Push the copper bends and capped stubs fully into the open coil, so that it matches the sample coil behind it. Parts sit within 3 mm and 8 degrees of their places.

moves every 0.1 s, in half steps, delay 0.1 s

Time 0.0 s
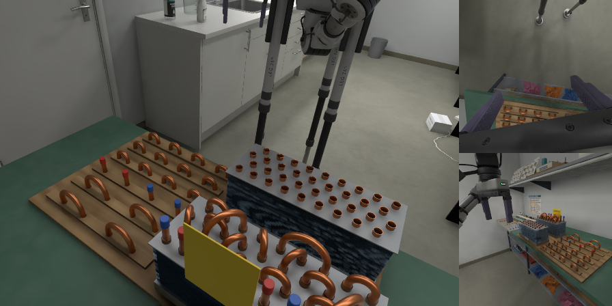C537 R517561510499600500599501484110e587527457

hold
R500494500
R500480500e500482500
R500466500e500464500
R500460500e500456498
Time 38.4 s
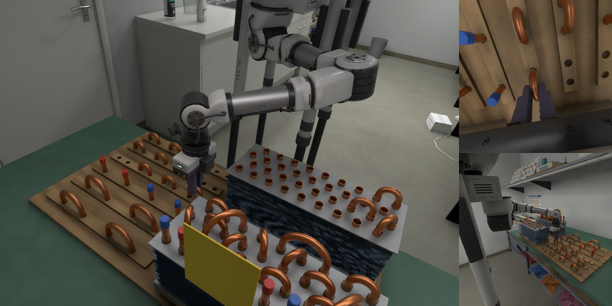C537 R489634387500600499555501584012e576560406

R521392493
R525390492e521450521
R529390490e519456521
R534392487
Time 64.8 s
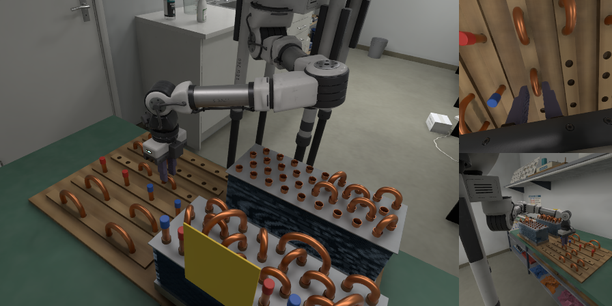C537 R469637400500600499554501584022e558563400

R500514500
hold
hold
R500500500502500502478
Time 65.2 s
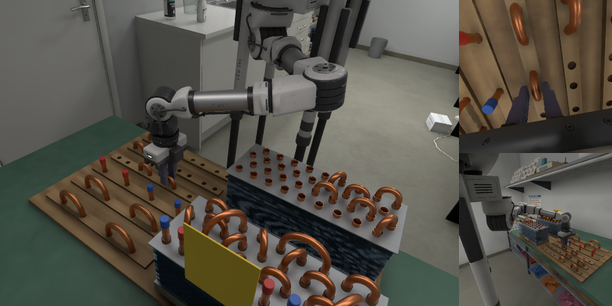C537 R469640400500600499555501584022e558565400

hold
R500500500500500500500
hold
hold
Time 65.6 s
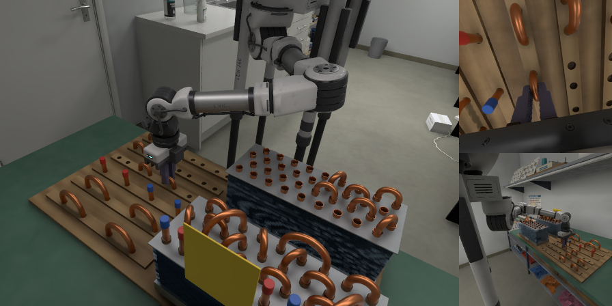C537 R469640400500600500555500584012e558565400

hold
R500482500
R502462500500502500500
R516440496500510500500
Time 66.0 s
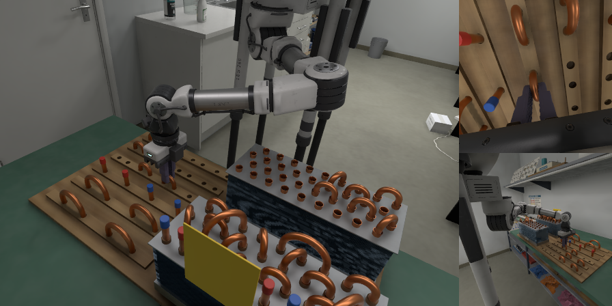C537 R469638400500600500555500584012e559564400

R533428491500518500500
R552420484500524500500
R564418483500528500500
R572418481500530498500
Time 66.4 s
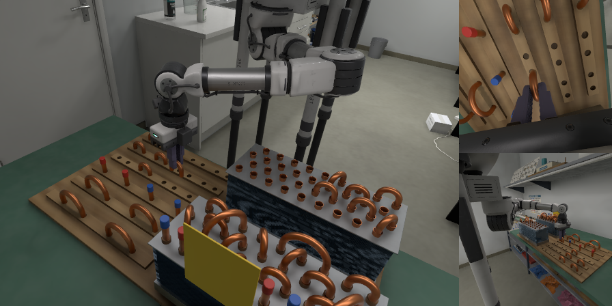C537 R477622398499600499566501575012e566556402

R574420481502530498500
R574424479502530500500
R575426477500530500500
R581434476500532498500
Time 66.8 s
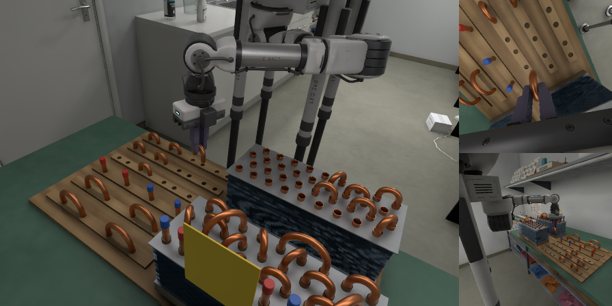C537 R495604393499600499582501557012e584548412

R587442475500532498500
R595452472500530498500
R599464471500530500500
R603478471502530500500
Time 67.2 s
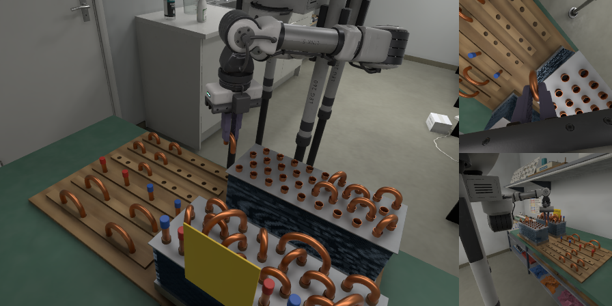C537 R512594388500600499592501540012e593547420

R605488471500530498500e555492561
R605494471500530498500e551490561
R605498473500532498500e547506556
R603504471500530500500e542516551
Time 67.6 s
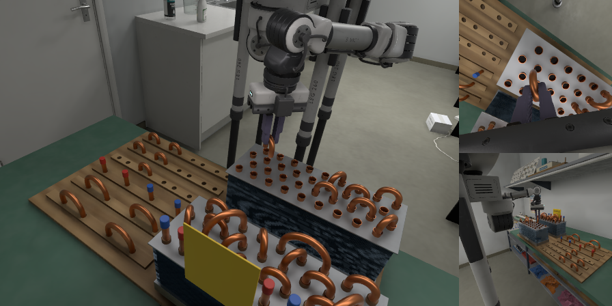C537 R536592382500600500599500516012e608548435

R599508471500528500500e534492554
R585512475500526498500e524488543
R568516482500522498500e518502530
R539524488500512500500
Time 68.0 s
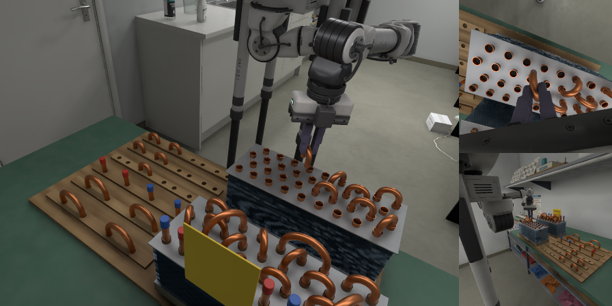C537 R554594377500600500600500497012e614548444

R516526496500504500500
R502516500
hold
hold
